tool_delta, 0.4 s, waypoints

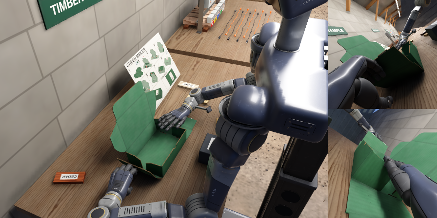R 39 913 941, -38 79 -48, -53 -61 -59, 27, tips 52 105 73, 26 141 100, 4 154 102, -17 145 97, -41 124 82. L -127 847 616, 15 77 62, -19 64 -75, 44, tips 14 -17 125, 21 -76 125, 4 -76 125, -13 -76 122, -28 -79 109. Base. Camera 1767, -1 63 78, 100 1 0

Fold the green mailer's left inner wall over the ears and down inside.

R499497504501499500502t498499503i500503496r499500500l501498504 L500499501501501500499t500499500i500500500m500501500r500500500l500500500 B500500500
